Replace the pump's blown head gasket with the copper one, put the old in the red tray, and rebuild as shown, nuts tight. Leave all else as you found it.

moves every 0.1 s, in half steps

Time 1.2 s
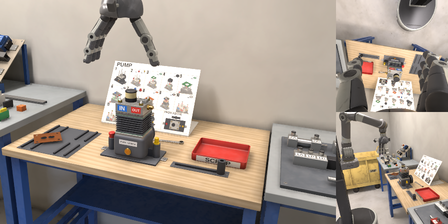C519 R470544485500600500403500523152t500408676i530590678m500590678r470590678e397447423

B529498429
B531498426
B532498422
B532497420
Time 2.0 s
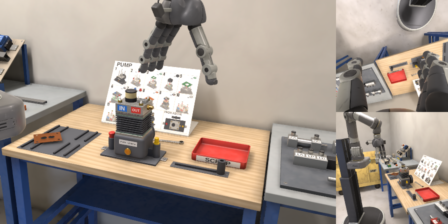C519 R508544449500600500425500566152t500408676i530590678m500590678r470590678e414447430

B530498428
B528498430
B526498434
B524498440
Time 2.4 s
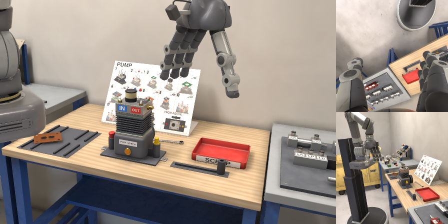C519 R518544429500600500441500580152t500408676i530590678m500590678r470590678e422447430

B522498446
B519498452
B516499460
R499498501 B514499466
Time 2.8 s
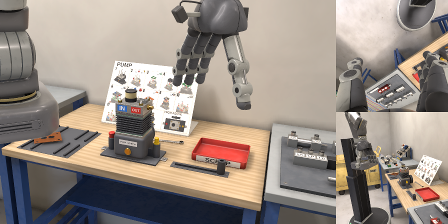C519 R522544414500600500453500588152t500408676i530590678m500590678r470590678e428447428

B511499473
B508499481
R500500500 B504499489
R499500501
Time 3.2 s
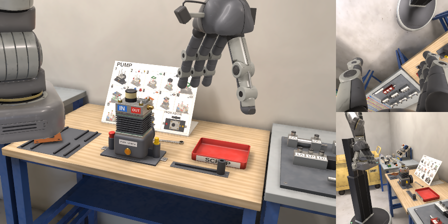C519 R524544410500600500457500590152t500408676i530590678m500590678r470590678e431447428

hold
hold
hold
B500500500
Ri500504498r500504498
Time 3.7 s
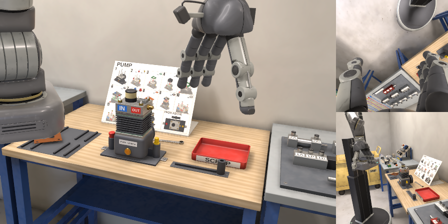C519 R524544410500600500457500590152t500408676i530590678m500590678r470590678e430447428

Ri500515493r500515493
Ri500524487r500524487
Ri500527483r500527483
Ri500520485r500520485
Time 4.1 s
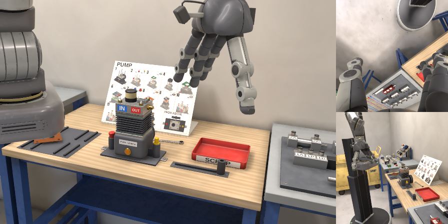C519 R524544410500600500457500590152t500407676i530614666m500590678r470614666e430447428

hold
hold
hold
R503500527500512500500t500503500m500498500
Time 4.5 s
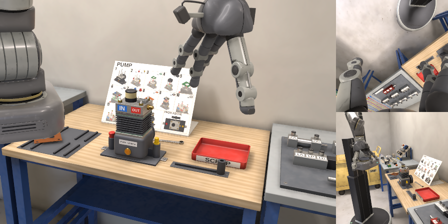C519 R524544410500600500457500590152t500407676i530624657m500590678r470624657e430447428

R504500555500522500500t500511500m500489500
R503500571500526500500t500512500m500489500
R503498573500530500500t500510499m500490499
R503498573500532500500t500508499m500490499
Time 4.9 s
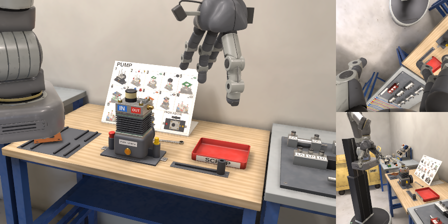C519 R525544424500600500476500597135t500420676i530624657m500578678r470624657e430446433

R502500575500530500500t500507500m500489500
R499500575500530500500t500506500m500488500
R495500574501530499500t500507500m500488500
R493500572501530499500t500507500m500488500
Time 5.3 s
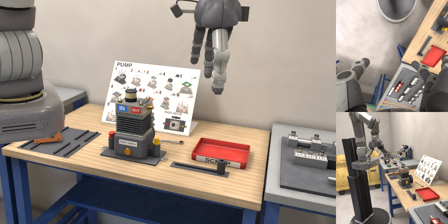C519 R525544441500600500500500600112t500427676i530624657m500563678r470624657e430445438

R491500573501530501500t500508500m500488500
R489500574501530501500t500508499m500488500
R486500574500532500500t500509500m500488496
R483498572500532500500t500509499m500488490
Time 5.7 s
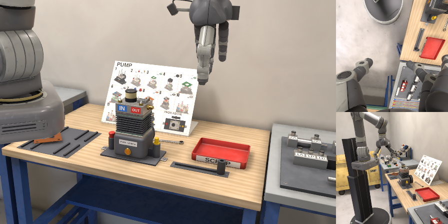C519 R522544457500600499525501597088t500436676i530624657m500548677r470624657e430445443

R481500572501530499500t500510500m500487483
R479500570501530499500t500510500m500488487
R476500570501532501500t500510500m500489493
R475502569501532501500t500512493m500490498
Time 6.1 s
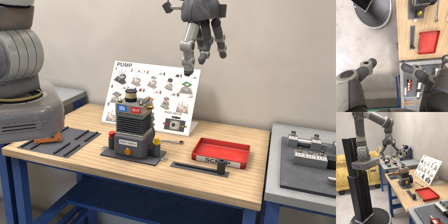C519 R518544473500600500548500588061t500447676i530624657m500531661r470624657e428444447

R473506568500532500500t500512488m500489499
R470508568500532500500t500512484m500494499
R469510567501530499500t500512488m500495500
R467516562501530499500t500509493
